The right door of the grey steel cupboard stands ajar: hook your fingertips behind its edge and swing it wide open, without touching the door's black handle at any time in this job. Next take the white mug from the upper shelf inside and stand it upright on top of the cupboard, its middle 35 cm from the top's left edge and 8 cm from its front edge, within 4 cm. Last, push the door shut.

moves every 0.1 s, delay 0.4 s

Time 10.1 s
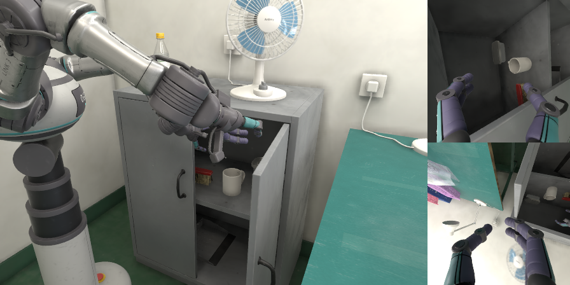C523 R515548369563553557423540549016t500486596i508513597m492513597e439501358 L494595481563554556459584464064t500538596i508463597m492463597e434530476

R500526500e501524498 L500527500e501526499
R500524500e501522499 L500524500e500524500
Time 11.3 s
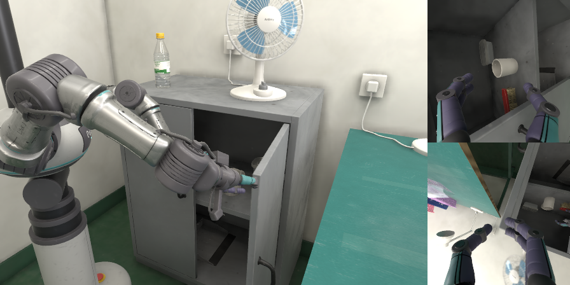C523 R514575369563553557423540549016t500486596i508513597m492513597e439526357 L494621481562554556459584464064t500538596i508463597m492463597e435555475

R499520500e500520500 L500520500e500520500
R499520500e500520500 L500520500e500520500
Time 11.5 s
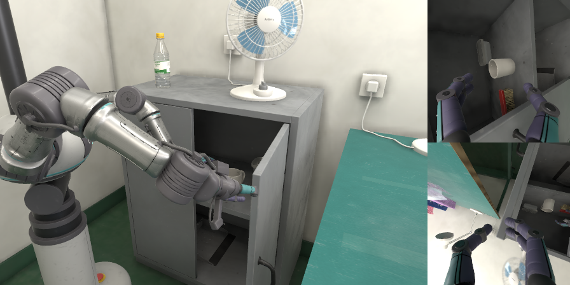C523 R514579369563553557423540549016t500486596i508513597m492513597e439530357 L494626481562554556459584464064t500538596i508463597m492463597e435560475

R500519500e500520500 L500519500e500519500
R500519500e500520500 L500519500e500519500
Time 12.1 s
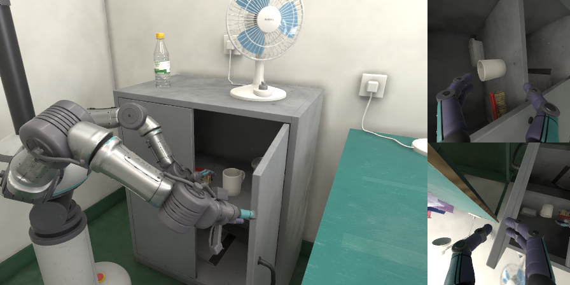C523 R514592369563553557423540549016t500486596i508513597m492513597e439543357 L494638481562554556459584464064t500538596i508463597m492463597e435573475

L499504500
hold
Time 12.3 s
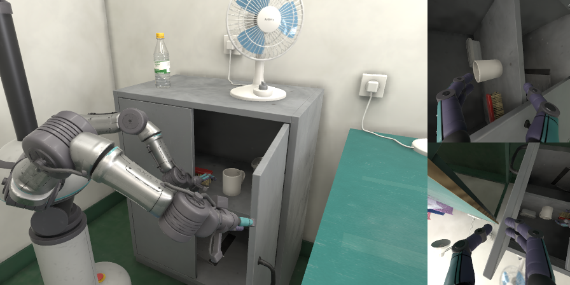C523 R515596369563553557423540549016t500486596i508513597m492513597e439547357 L494643481562554556459584464064t500538596i508463597m492463597e435577475

hold
hold
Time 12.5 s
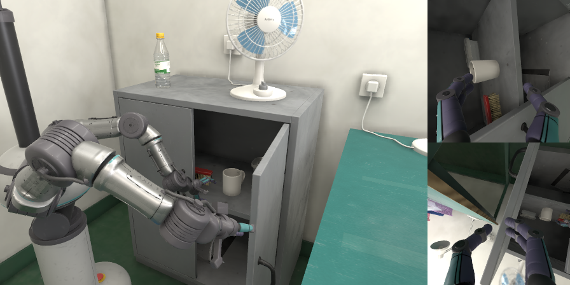C523 R515599369563553557423540549016t500486596i508513597m492513597e439551358 L494645481563554556459584464064t500538596i508463597m492463597e435581476

hold
L504502509
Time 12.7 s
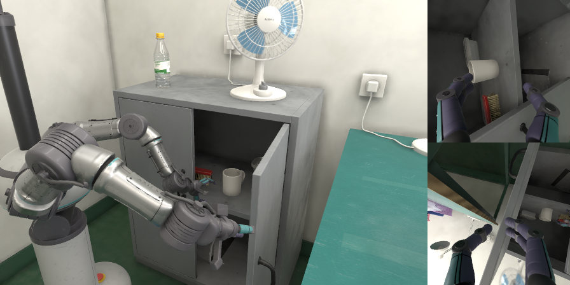C523 R515599369563553557423540549016t500486596i508513597m492513597e439553358 L494646481562554556459584464064t500538596i508463597m492463597e434582476

L509503518
L512504526
L514504531
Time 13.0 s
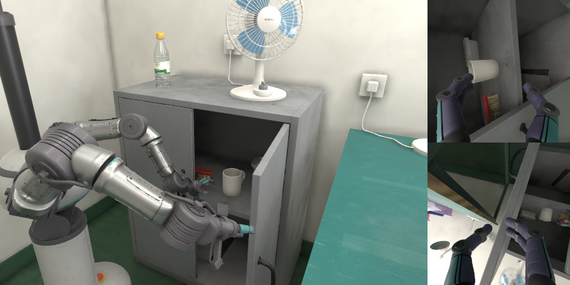C523 R515599369563553557423540549016t500486596i508513597m492513597e439553358 L494646481562554556459584464064t500538596i508463597m492463597e434582476

L515505533
L515505533
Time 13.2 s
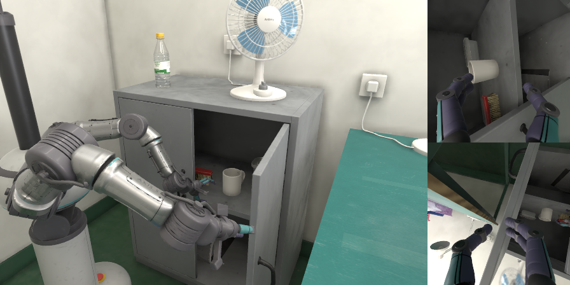C523 R515599369563553557423540549016t500486596i508513597m492513597e439553358 L495646482562554556459584464064t500538596i508463597m492463597e434582476

L514505532
L513505529
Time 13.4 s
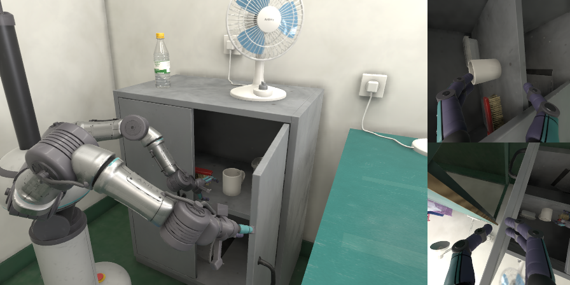C523 R515599369563553557423540549016t500486596i508513597m492513597e439553358 L497647488562554556459584464064t500538596i508463597m492463597e435584479

L510504525
L508504521
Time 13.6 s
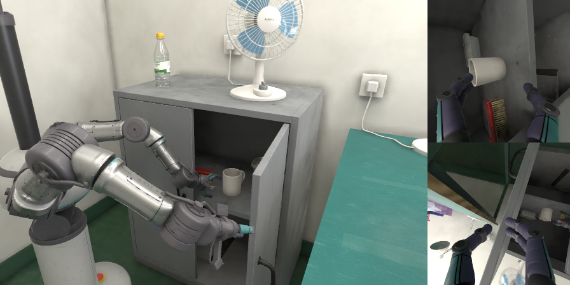C523 R515599369563553557423540549016t500486596i508513597m492513597e439553358 L500648495562554556459584464064t500538596i508463597m492463597e435587482

L506504517
L505503514
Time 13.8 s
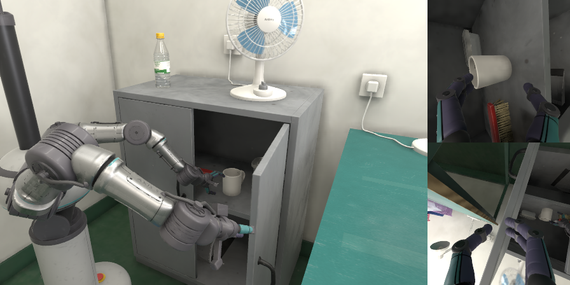C523 R515599369563553557423540549016t500486596i508513597m492513597e439553358 L504649502562555556459584464064t500538596i508463597m492463597e434591484

L503501509
hold
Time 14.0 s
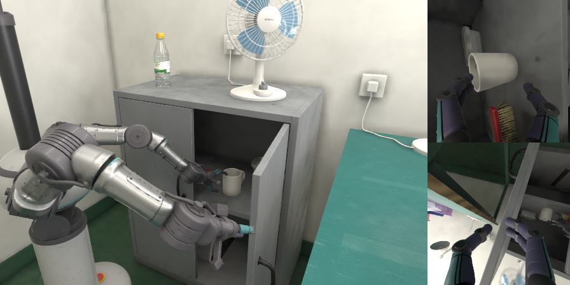C523 R515599369563553557423540549016t500486596i508513597m492513597e439553358 L506650507562554556459584464064t500538596i508463597m492463597e434595486

hold
hold
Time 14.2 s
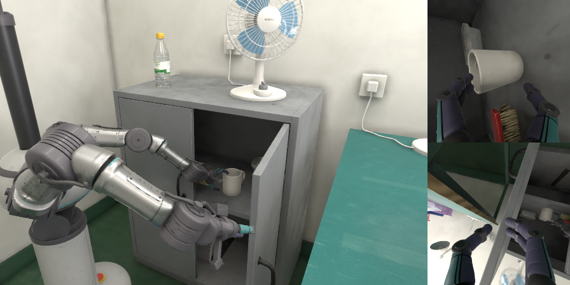C523 R515599369563553557423540549016t500486596i508513597m492513597e439553358 L507651511562555556459584464064t500538596i508463597m492463597e433598487

L501505500499501501500
L501510500
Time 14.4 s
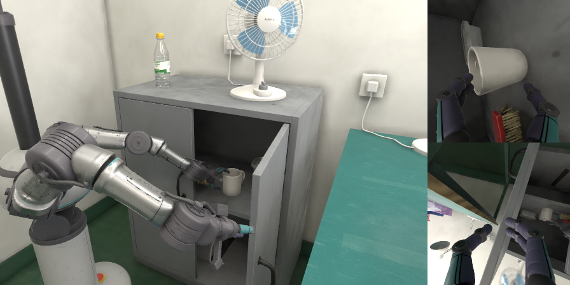C523 R515599369563553557423540549016t500486596i508513597m492513597e439553358 L508652513562554556459584464064t500538596i508463597m492463597e433601487

L500510500499501501500
L498507499499501501500
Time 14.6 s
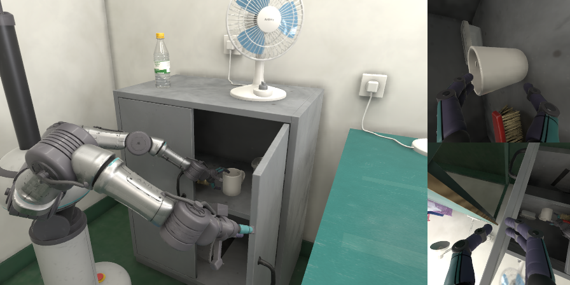C523 R515599369563553557423540549016t500486596i508513597m492513597e439553358 L508652513562554556459584464064t500538596i508463597m492463597e433601487

L497504497498500502500
L496502496498500502500
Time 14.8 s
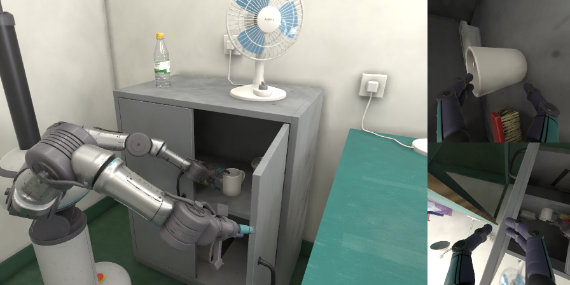C523 R515599369563553557423540549016t500486596i508513597m492513597e439553358 L508653513562555555458583463064t500538596i508463597m492463597e433602487

L495501496498500502500
L495500497498500502500
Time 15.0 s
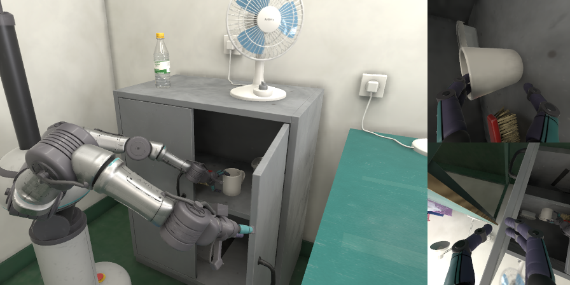C523 R515599369563553557423540549016t500486596i508513597m492513597e439553358 L508655513562556554458583463064t500538596i508462597m492462597e432605486

L496500497498500502500i500503501m500503501
L496501497498500502500m500504501
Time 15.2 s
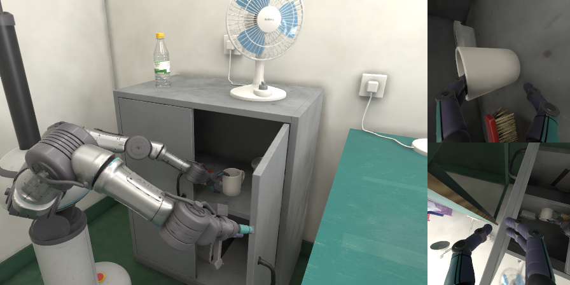C523 R515599369563553557423540549016t500486596i508513597m492513597e439553358 L508656512562558553456582462067t500538596i508460596m492460596e432605486

L497501497499500502500i500504501
L497501497499500502500m500505501
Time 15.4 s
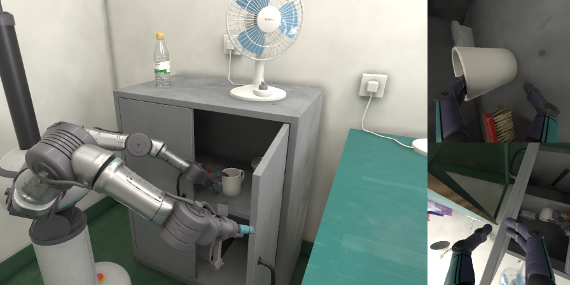C523 R515599369563553557423540549016t500486596i508513597m492513597e439553358 L507656512561559553455580461067t500538596i508460596m492460596e433602487

L497500497498500502500i500504500
L497500498498500502500
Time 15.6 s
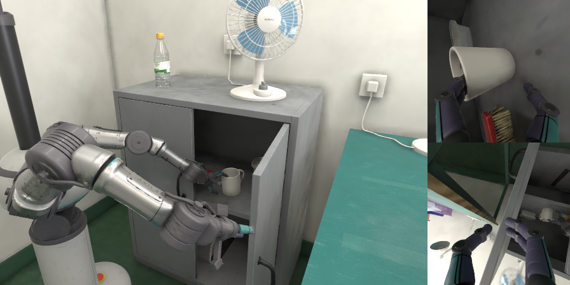C523 R515599369563553557423540549016t500486596i508513597m492513597e439553358 L506656511560561552454579460067t500538596i508460596m492460596e433601488

L497501498498500502500i500503500m500503500
L498500498498500502500
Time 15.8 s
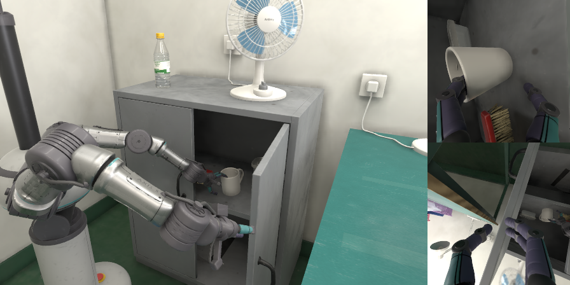C523 R515599369563553557423540549016t500486596i508513597m492513597e439553358 L505656510559562551453578459066t500538596i508461597m492461597e433600488

L499500499
Li500501500m500501500
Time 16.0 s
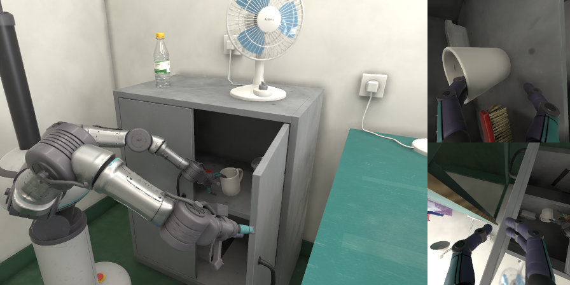C523 R515599369563553557423540549016t500486596i508513597m492513597e439553358 L504656510558564550452577458064t500538596i508463597m492463597e433599488

hold
Li500500501m500501500
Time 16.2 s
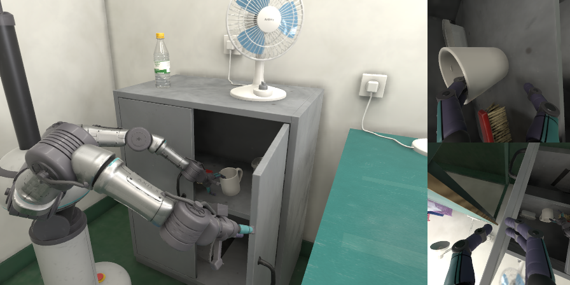C523 R515599369563553557423540549016t500486596i508513597m492513597e439553358 L504657509557565550451576457064t500538596i508464597m492464597e433598489

Lt500498500i500501500
L499500499499500501500t500496500i500503500m500503500
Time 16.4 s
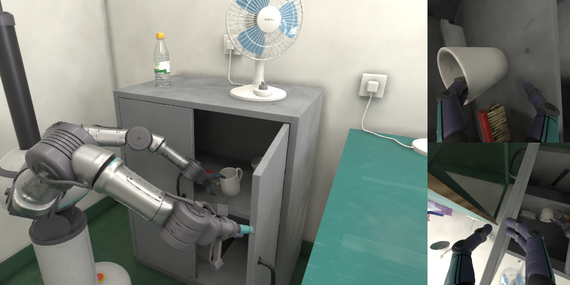C523 R515599369563553557423540549016t500486596i508513597m492513597e439553358 L504657509557566549450575456063t500538596i508464597m492464597e433597489

L499500499498500502500t500486500i500512500m500511500
L499499499498500502500t500474497i500521499m500521499
L499499499498500502500t500472494i500523497m500523497
L499499499498500503500t500472490i500524495m500524495
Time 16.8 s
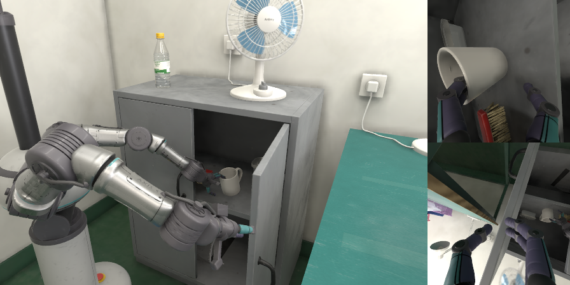C523 R515599369563553557423540549016t500486596i508513597m492513597e439553358 L504657509557566549450575456063t500538596i508463597m492464597e433598489

L499499500498500503500t500512502i500498500m500498500
L499499500498500502500t500518504i500488502m500488502
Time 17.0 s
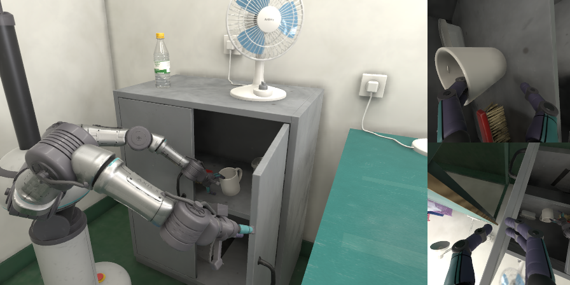C523 R515599369563553557423540549016t500486596i508513597m492513597e439553358 L503657509555568548449573455051t500531596i508468597m492468597e433597489

L499499500498500502500t500512505i500494503m500494503
Lt500504501i500497501m500497501
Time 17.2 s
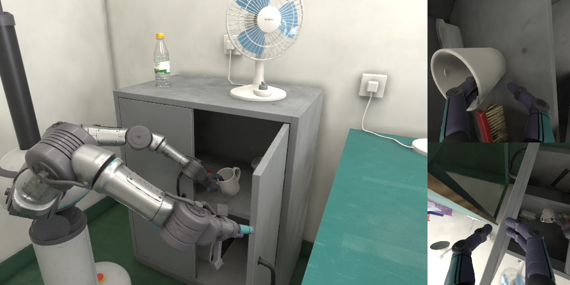C523 R515599369563553557423540549016t500486596i508513597m492513597e439553358 L503656509554570547448572454019t500512593i508482596m492482596e433597489

L500500500499500502500t500500501i500501500m500501500
L500499500498500502500t500502500
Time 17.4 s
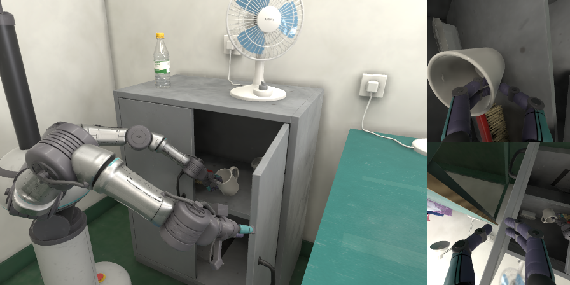C523 R515599369563553557423540549016t500486596i508513597m492513597e439553358 L503656509553571546446570453015t500512594i508486595m492486595e433597490

L500499500498500502500t500499500i500502500m500502500
L500499500499499501500t500494498i500505499m500505499
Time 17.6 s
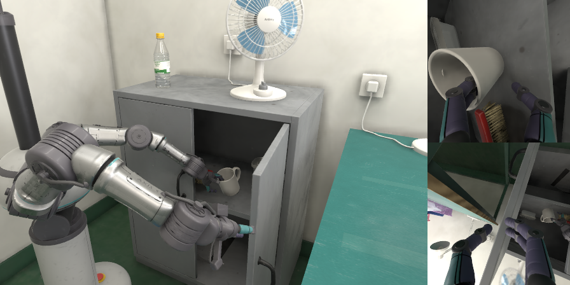C523 R515599369563553557423540549016t500486596i508513597m492513597e439553358 L503656509552573545445569452032t500522596i508478597m492478597e433597490

L500500500499498501500t500485495i500512497m500512497
L500500500499499502500t500476489i500520493m500520493
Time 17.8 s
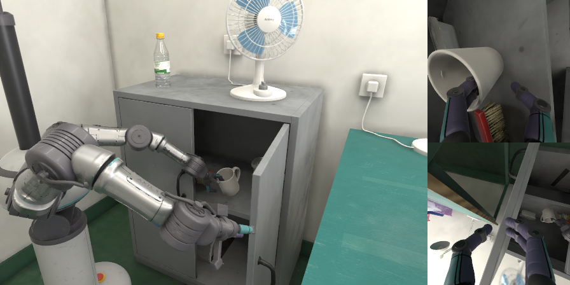C523 R515599369563553557423540549016t500486596i508513597m492513597e439553358 L503656509551574544444567452032t500522596i508478597m492478597e433597490

L501500500499499502500t500477487i500520492m500520492
L501499500499499501500t500481488i500518492m500518492
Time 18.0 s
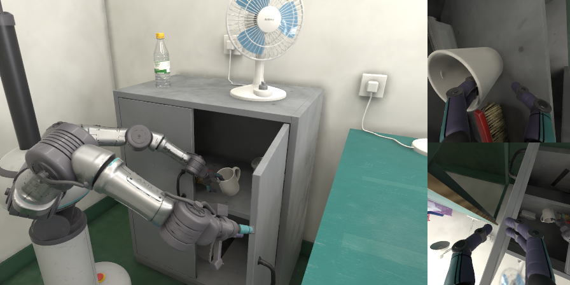C523 R515599369563553557423540549016t500486596i508513597m492513597e439553358 L503656509550575543443566451032t500522596i508478597m492478597e433597490

L501499501499499501500t500482488i500519491m500519491
L501499502499499501500t500481488i500520490m500520490
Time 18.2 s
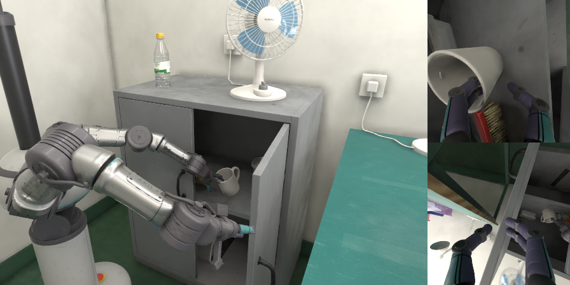C523 R515599369563553557423540549016t500486596i508513597m492513597e439553358 L503656509549576544444565449018t500513594i508484596m492484596e433598490

L501499501t500481486i500521488m500521489
L501500501499499500500t500481486i500522487m500522488
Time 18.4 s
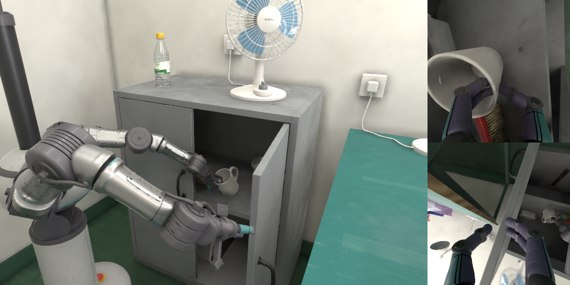C523 R515599369563553557423540549016t500486596i508513597m492513597e439553358 L503656509547577543443564448001t500504589i508492593m492492593e433599489

L501500501t500481485i500523486m500522487
L501500501499499501500m500522486
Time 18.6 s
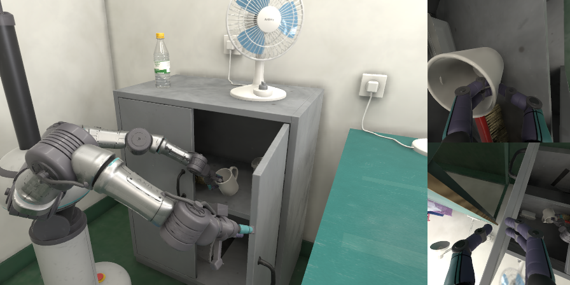C523 R515599369563553557423540549016t500486596i508513597m492513597e439553358 L504656509546577543443563448000t500503590i508492594m492492594e433600489

hold
hold
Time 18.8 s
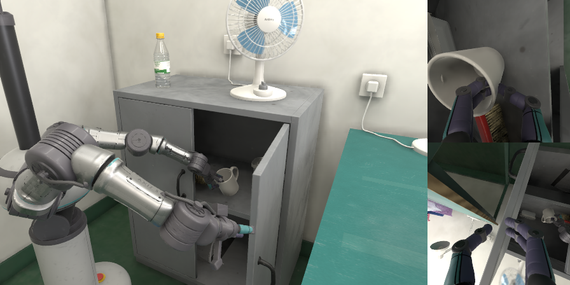C523 R515599369563553557423540549016t500486596i508513597m492513597e439553358 L504655509546578543443563447000t500502590i508492594m492492594e433601488

L500501501
hold
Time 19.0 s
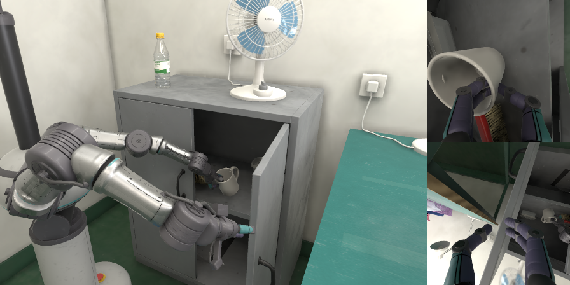C523 R515599369563553557423540549016t500486596i508513597m492513597e439553358 L504655509546578543443563446000t500502590i508492594m492492595e433602488

hold
hold
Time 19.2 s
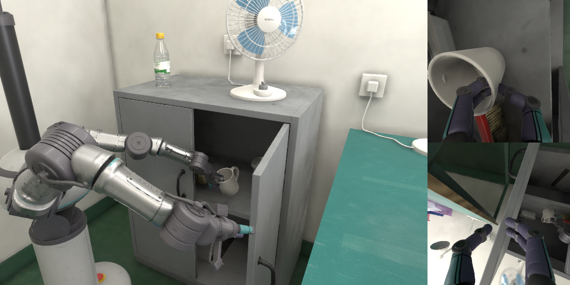C523 R515599369563553557423540549016t500486596i508513597m492513597e439553358 L504655509545578543443562446000t500502590i508492594m492492595e433603487

L499496497
L496492493
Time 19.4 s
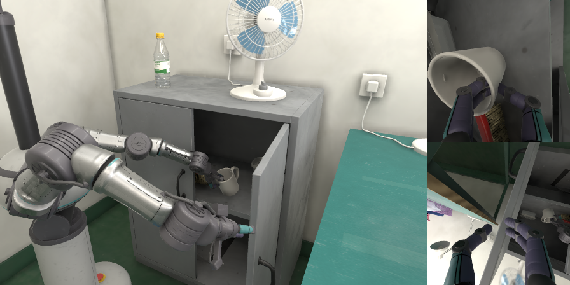C523 R515599369563553557423540549016t500486596i508513597m492513597e439553358 L504655510545578543443562446000t500502590i508492594m492492595e433604486

L493491489499501501500t500482488i500521487m500520488
L490492485498502503500t500489494i500518490m500516491
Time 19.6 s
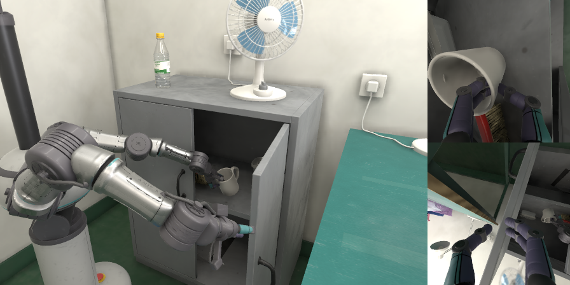C523 R515599369563553557423540549016t500486596i508513597m492513597e439553358 L504655510545578543443562446000t500502590i508492594m492492595e433604486

L489493484497502503500
L489493484497502503500t500487492i500522486m500520487
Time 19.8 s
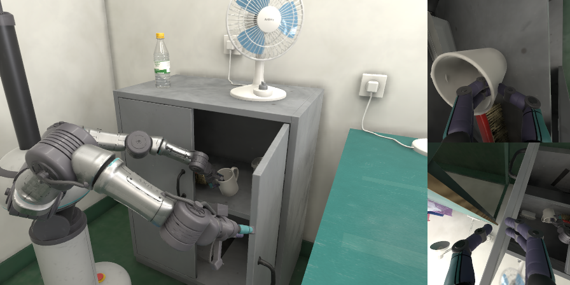C523 R515599369563553557423540549016t500486596i508513597m492513597e439553358 L504654509545578543443562446000t500502590i508492595m492493595e433602487

L491493485497502503500t500484489i500524484m500522485e498487506
L492493487498502502500t500482486i500526481m500524483e498488505
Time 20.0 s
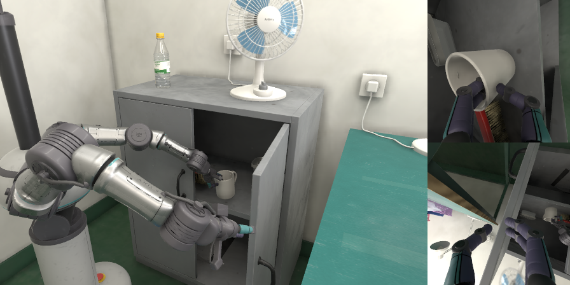C523 R515599369563553557423540549016t500486596i508513597m492513597e439553358 L502653506544580541442561446000t500501590i508491596m492492595e433596489

L495496492499502501500
R499500500 L498498497t500482487
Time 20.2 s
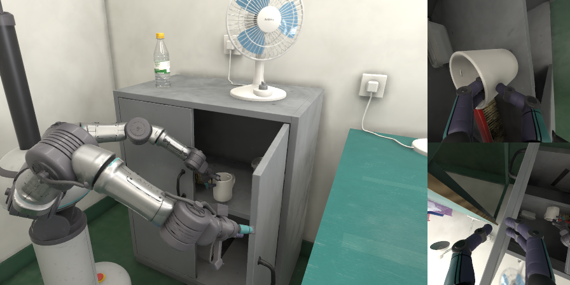C523 R515599369563553557423540549016t500486596i508513597m492513597e439553358 L500651502543582539439558445000t500502590i508491596m492491596e433591491

hold
hold
